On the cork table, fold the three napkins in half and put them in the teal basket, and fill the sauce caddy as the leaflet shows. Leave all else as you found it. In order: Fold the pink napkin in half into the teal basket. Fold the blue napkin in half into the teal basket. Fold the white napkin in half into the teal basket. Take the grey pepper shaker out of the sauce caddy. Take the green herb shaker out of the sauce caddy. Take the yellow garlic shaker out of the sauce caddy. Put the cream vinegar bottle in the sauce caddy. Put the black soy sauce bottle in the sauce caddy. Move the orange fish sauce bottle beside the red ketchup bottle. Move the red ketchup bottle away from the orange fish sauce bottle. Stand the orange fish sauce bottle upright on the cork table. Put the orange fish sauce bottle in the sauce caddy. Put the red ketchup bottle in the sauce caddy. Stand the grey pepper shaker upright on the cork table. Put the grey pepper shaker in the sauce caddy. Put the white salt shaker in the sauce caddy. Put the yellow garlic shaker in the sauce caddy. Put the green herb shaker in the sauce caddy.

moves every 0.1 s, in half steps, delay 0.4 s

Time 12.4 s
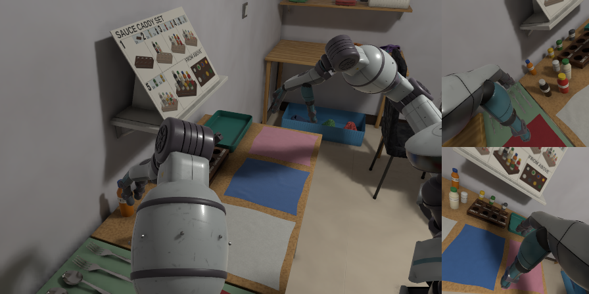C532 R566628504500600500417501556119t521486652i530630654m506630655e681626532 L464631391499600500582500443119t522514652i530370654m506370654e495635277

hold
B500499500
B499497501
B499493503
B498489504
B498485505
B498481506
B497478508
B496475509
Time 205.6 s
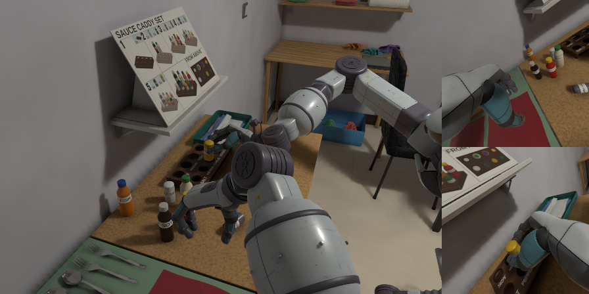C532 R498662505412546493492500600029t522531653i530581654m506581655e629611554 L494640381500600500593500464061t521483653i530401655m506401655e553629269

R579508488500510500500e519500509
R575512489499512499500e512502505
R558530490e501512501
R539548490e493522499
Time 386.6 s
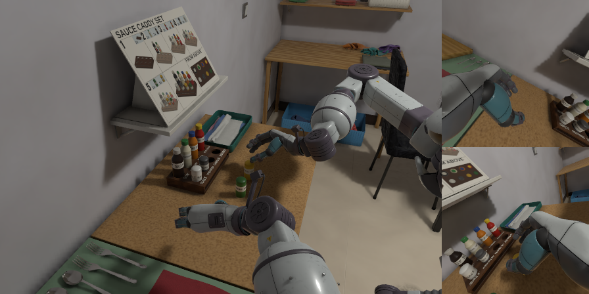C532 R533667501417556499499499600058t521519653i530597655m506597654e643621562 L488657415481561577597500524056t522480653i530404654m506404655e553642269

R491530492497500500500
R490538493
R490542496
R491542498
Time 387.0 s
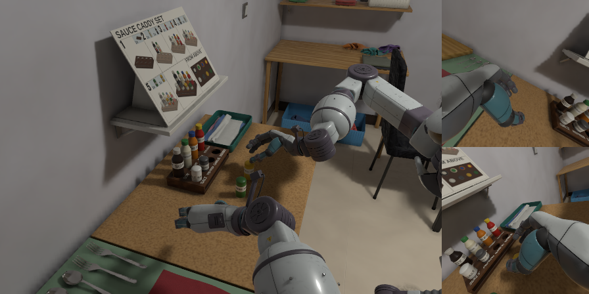C532 R532669500417556499498500600058t521519653i530597655m506597654e642622562 L488657415481561577597500524056t522480653i530404654m506404655e553643269

R493534499
R496524499
R499512499
hold
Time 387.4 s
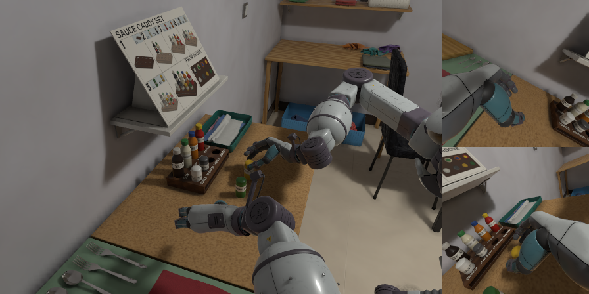C532 R530677500417556498499501600058t521519653i530597655m506597654e639626561 L488657415481561577597500524056t522480653i530404654m506404655e553643269

R500500500
hold
Rt500503500i500498500m500499500
Rt500506500i500495500m500495500
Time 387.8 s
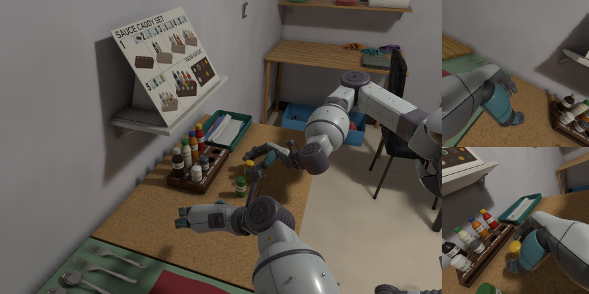C532 R529680499417556498499501600058t521519653i530597655m506597654e638628561 L488657415481561577597500524056t522480653i530404654m506404655e553642269

Rt500506500
Rt500505500i500495500m500495500
Rt500504500i500495500m500495500
Rt500503500i500495500m500495500
Rt500503500i500495500m500495500
Rt500504500i500495500m500495500
Ri500495500m500495500
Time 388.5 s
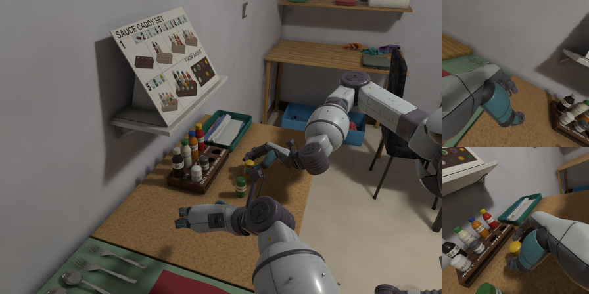C532 R529679499417556498499501600046t522525653i530591655m506592654e638628561 L488657415481561577597500524056t522480653i530404654m506404655e553643269

Rt500504500i500495500m500495500
Rt500504500i500495500m500495500
Rt500499500i500495500m500501500
Ri500495500
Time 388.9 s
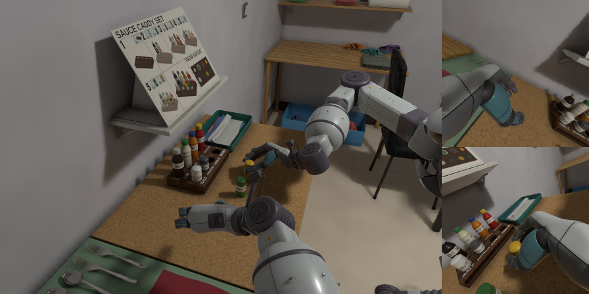C532 R529679499417556498499501600035t522529653i530585655m506585654e638628561 L488657415481561577597500524056t522480653i530404654m506404655e553643269

Rt500504499i500499499m500498499
Rt500510498i500498499m500496499
Rt501514497i500496498m500495499
Ri499494499
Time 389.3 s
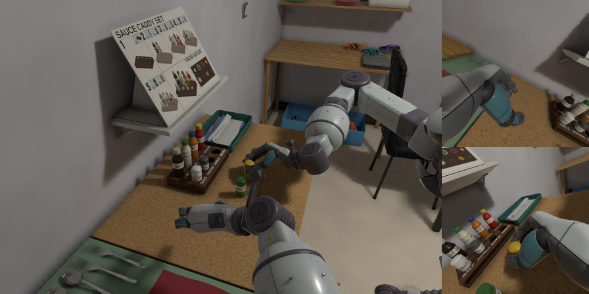C532 R529679499417556498499501600032t522529653i530579655m506584655e638628561 L488657415481561577597500524056t522480653i530404654m506404655e553643269

Rt500510498
hold
Ri500494498
hold
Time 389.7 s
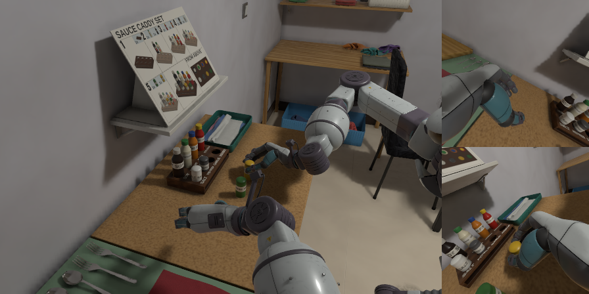C532 R529679499417556498499501600029t522532653i530580654m506583654e638628561 L488657415481561577597500524056t522480653i530404654m506404655e553643269

hold
R496496502e499490499
R493488505
R486474509500498500500
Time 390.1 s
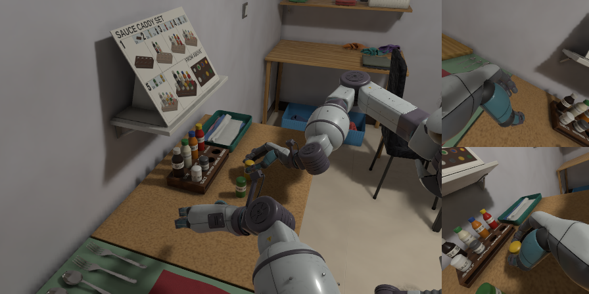C532 R529679499417556498499501600028t522532653i530579654m506583654e638628561 L488657415481561577597500524056t522480653i530404654m506404655e553643269

R481464515500496500500
R470458521500492500500
R462460525500490500500
R453466531500486500500
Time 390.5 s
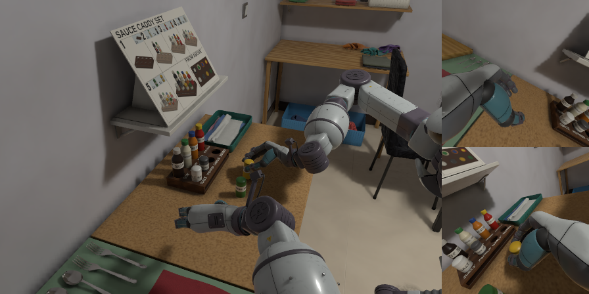C532 R528677500417556498498501600028t522532653i530579654m506583655e638626561 L488657415481561577597500524056t522480653i530404654m506404655e553642269

R449472532500484500500e523488505
R446476532500484500500e522484506
R445480531501482501500
R444486532501480501500
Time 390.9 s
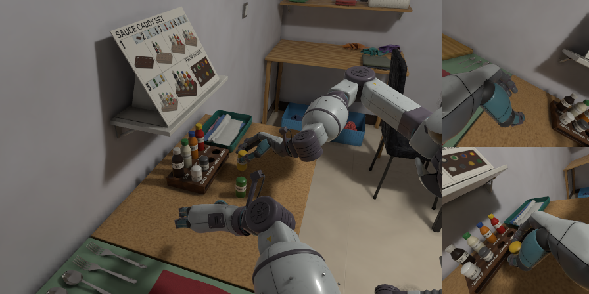C532 R519669506418556491490501599028t522532653i530579654m506583655e643623562 L488657415481561577597500524056t522480653i530404654m506404655e553642269

R441496533500478500500
R439500531500478500500
R439502528500478500500e501498501
R447506520500484500500m500495498
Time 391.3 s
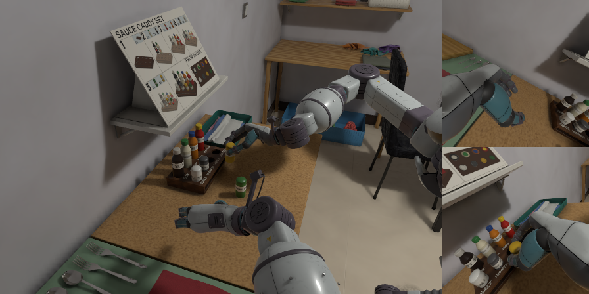C532 R507665511420556481477500597028t522532653i530579654m506583655e646621563 L488657415481561577597500524056t522480653i530404654m506404655e553642269

R455510511500490503500
R468516503
R479512502 L500500500
R490504502500500500500
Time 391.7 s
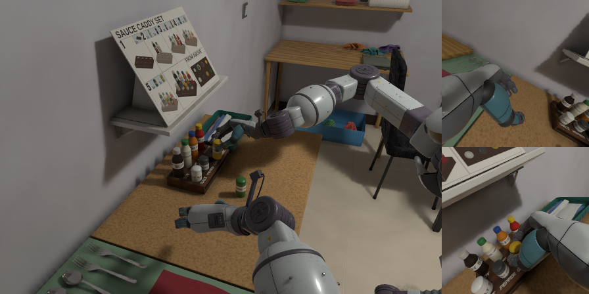C532 R496666516423556470464501593028t522532653i530579654m506583654e645622562 L488656415481561577597500524056t522480653i530404654m506404655e553642269

R497500500
hold
hold
hold
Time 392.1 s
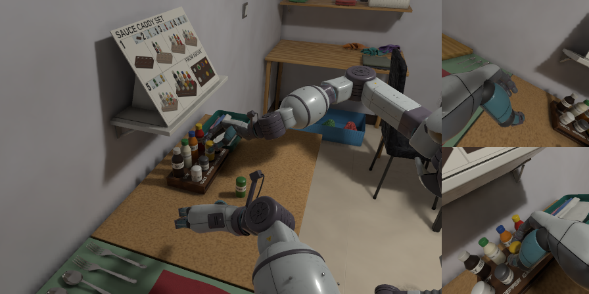C532 R492668516423556469463500593028t522532653i530579654m505582654e642623562 L488657415481561577597500524056t522480653i530404654m506404655e553642269

R501500499
hold
R501502499499500501500
hold
R500506497
R500508497
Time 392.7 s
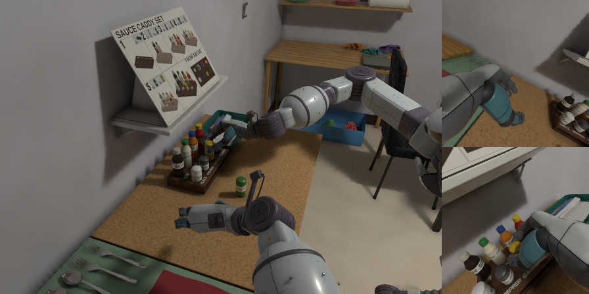C532 R492668516423556469463500593028t522532653i530579654m505582654e642623562 L488657415481561577597500524056t522480653i530404654m506404655e553642269

R501510499
R500508500
R500508500
R500510500
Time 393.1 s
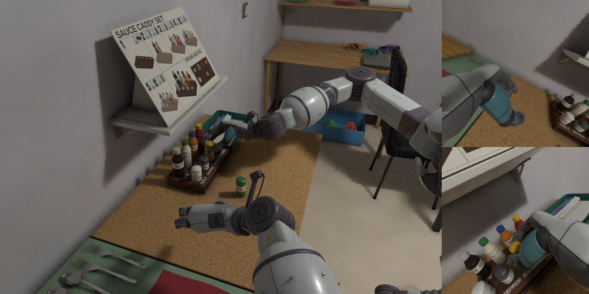C532 R492669516423555469463501593028t522532653i530579654m505582654e642624562 L488657415481561577597500524056t522480653i530404654m506404655e553642269

R500510500
R500508500
R500508500
R500510500
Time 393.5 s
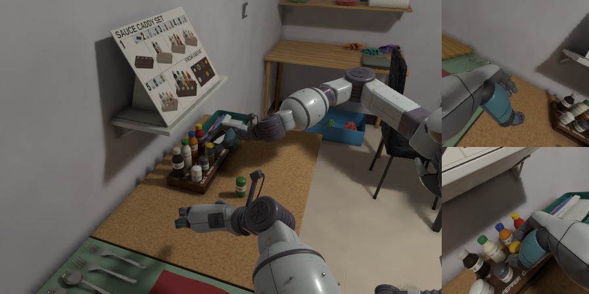C532 R492671516423555469463501593028t522532653i530579654m505582654e641625562 L488657415481561577597500524056t522480653i530404654m506404655e553642269

R500510500
R500508500e494498497
R500508500
R500508500
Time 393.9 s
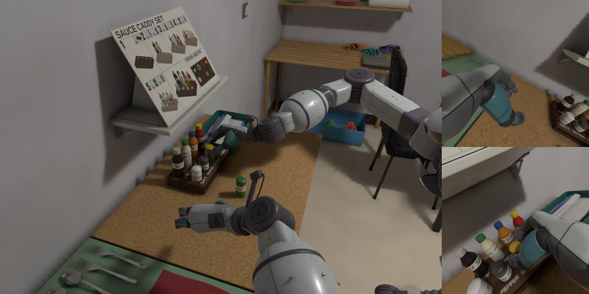C532 R492673516423555469463501593028t522532653i530579654m505582654e641626562 L488657415481561577597500524056t522480653i530404654m506404655e553642269

R500508500
R500510500
R500510500
R500510500
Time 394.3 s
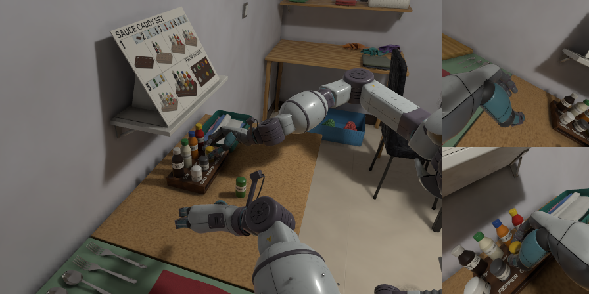C532 R492674516423555469463501593028t522532653i530579654m505582654e641626562 L488657415481561577597500524056t522480653i530404654m506404655e553643269

R500500500
hold
hold
hold
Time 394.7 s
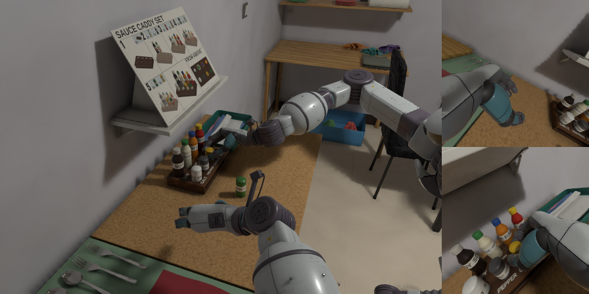C532 R492675516422555469463500593028t522532653i530579654m505582654e641627562 L488656415481561577597500524056t522480653i530404654m506404655e553643269

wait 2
Rt499507499i500497499m500497499
Rt500502500i500499500m500499500
Rt500499500i500501500m500501500
hold
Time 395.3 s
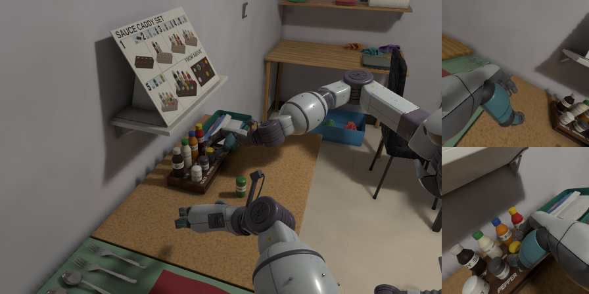C532 R492675516423555469463501593028t522532653i530579654m505582654e641627562 L488657415481561577597500524056t522480653i530404654m506404655e553643269

Rt500499500i500501500m500501500
Ri500501500m500501500
Rt500497500i500504500m500504500
Rt500493500i500510500m500507500
Rt499490500i500513500m500510500
Ri500512500m500509500
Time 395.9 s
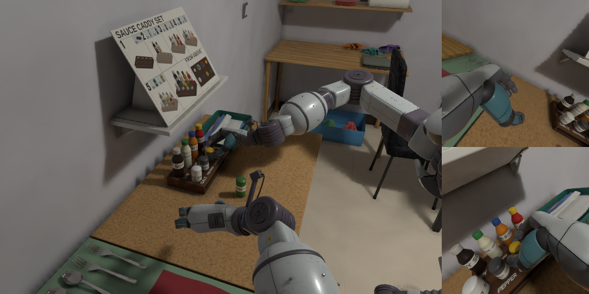C532 R492675516423555469463501593032t522530653i530580654m505584654e641627562 L488657415481561577597500524056t522480653i530404654m506404655e553643269

hold
hold
hold
hold
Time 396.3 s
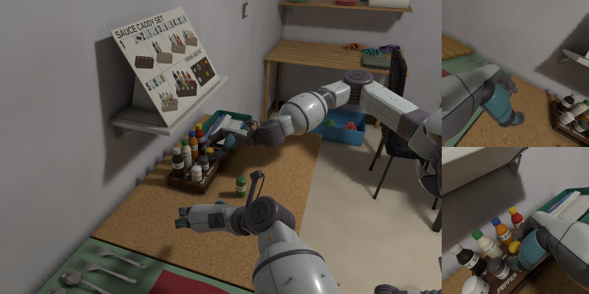C532 R492675516423555469463501593049t522522653i530591654m505592654e641627562 L488657415481561577597500524056t522480653i530404654m506404655e553643269

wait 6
R507496504e506490500 Le503490500
R516490506
R527480511
R539480511
R547470502500504500500
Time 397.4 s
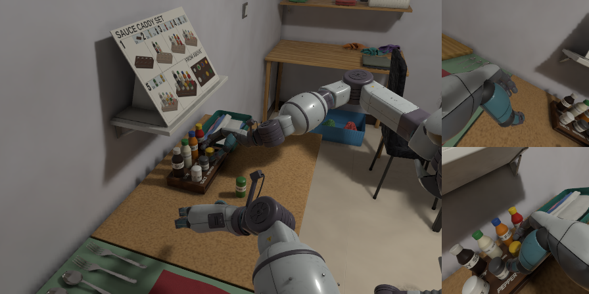C532 R492675516423555469463501593056t521520653i530596654m505596654e641626562 L488657415481561577597500524056t522480653i530404654m506404655e553643269

R554468485500508500500
R558472466500512500500e513486501
R556474453500514500500e500482497
R553478448501516499500e490480496
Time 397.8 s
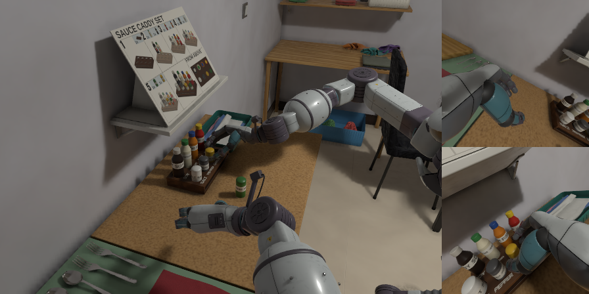C532 R500671518422555470464501593056t521520653i530596654m505596654e648625564 L488657415481561577597500524056t522480653i530404654m506404655e554642269

R551480447501516499500
R547486442500516497500
R541490437499514499500
R532494432500514500500e441484479
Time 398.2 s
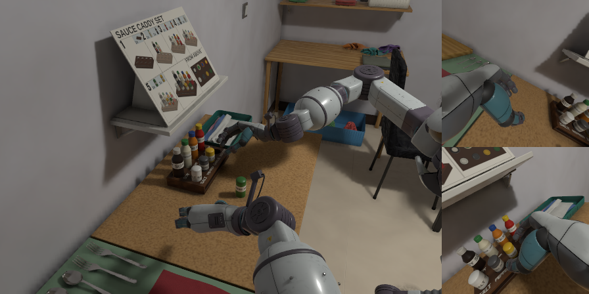C532 R511665510420555478473500596056t521519653i530596654m505596654e650622564 L488656415481561577597500524056t522480653i530404654m506404655e554642269

R528500428500514500500e427484474
R525502425500514500500e418486466
R523508424500514497500e412488463
R519510428500512500500e414492457
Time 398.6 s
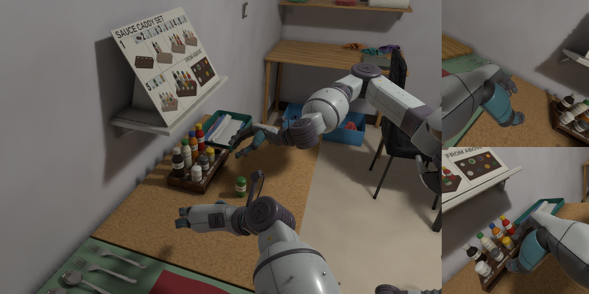C532 R520663498418555486484501599056t521519653i530596654m505596654e642620561 L488657415481561577597500524056t522480653i530404654m506404655e554642269

R515520433500510500500e419500459
R507534444e432496462
R499542459e444482463
R496534475e463478472
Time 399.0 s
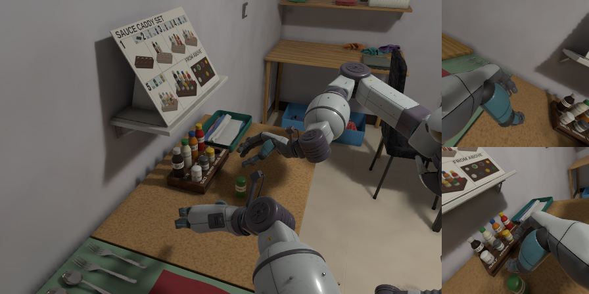C532 R525663486417556493492501600056t521519653i530596654m505596654e626617554 L488657415481561577597500524056t522480653i530404654m506404655e553642269

R498520485e476478479
R501510493
hold
hold
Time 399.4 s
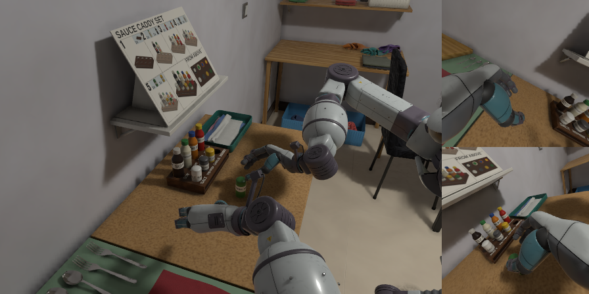C532 R526671475417555496495500600056t521519653i530596654m505596654e615615547 L488656415481561577597500524056t522480653i530404654m506404655e553642269

hold
R497506500
R492512500
R487518499
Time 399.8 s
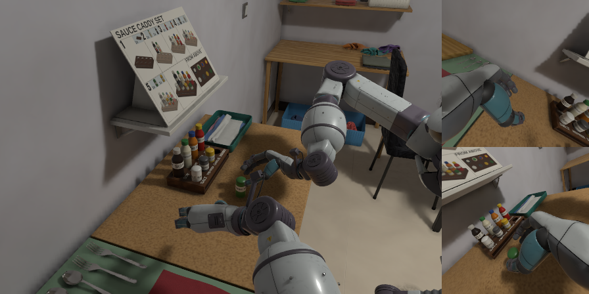C532 R526672474417556496495500600056t521519653i530596654m505596654e614613546 L488657415481561577597500524056t522480653i530404654m506404655e553642269

R483522501
R483524501501500499500
R483524501
R486520501
R489514501
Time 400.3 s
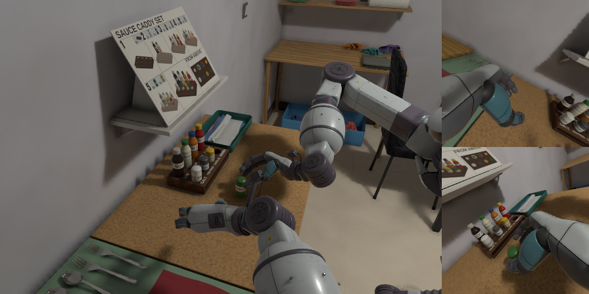C532 R523675474417556496495500600056t521519653i530596654m505596654e612616545 L488657415481561577597500524056t522480653i530404654m506404655e553642269

R494506500
hold
hold
Rt500504500i500499500m501499500
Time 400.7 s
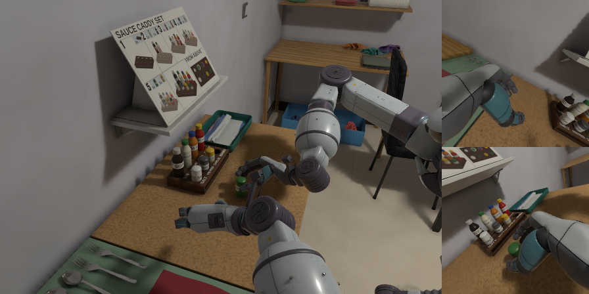C532 R520679475417556496496500600056t521519653i530596654m505596654e610618544 L488657415481561577597500524056t522480653i530404654m506404655e553642269

Rt500507500i500495500m501496500
hold
Rt500505500i500496500m500496500
Rt500504500i500496500m500496500
Ri500496500m500496500
